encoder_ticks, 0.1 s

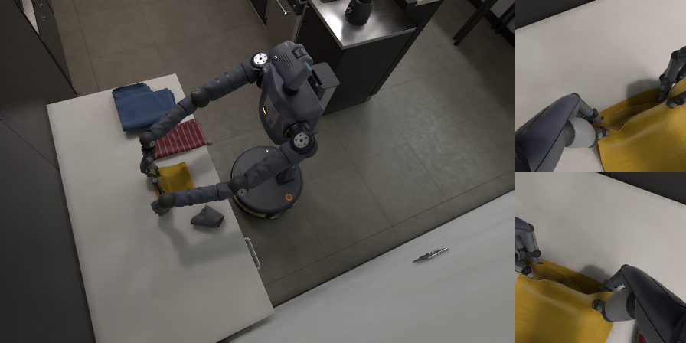R joints 73 0 -72 27 77 -64 32, 689 -11 814, -41 34 -84, 90 1 -43, 0, tips 17 42 124, 22 55 127, 9 54 127, -12 47 121, -28 49 110. L joints 61 7 -26 36 40 -79 20, 688 133 811, -42 -35 -84, -89 -1 45, 0, tips 17 -43 125, 22 -54 127, 2 -50 125, -12 -47 122, -28 -49 109. Torso joints 659. Base. Camera 616 689 2252, -26 -34 -90, -92 39 11
2877,2050,1227,2350,2926,1319,2413,0,17,42,124,22,55,127,9,54,127,-12,47,121,-28,49,110,2741,2125,1756,2460,2499,1146,2272,0,17,-43,125,22,-54,127,2,-50,125,-12,-47,122,-28,-49,109,659,0,0,2048

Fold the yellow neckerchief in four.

2879,2048,1226,2341,2925,1316,2408,1,21,83,98,18,26,112,5,39,119,-12,47,122,-27,49,109,2746,2124,1755,2452,2497,1147,2268,0,22,-86,97,18,-24,111,5,-39,118,-12,-47,122,-28,-49,109,659,0,0,2048
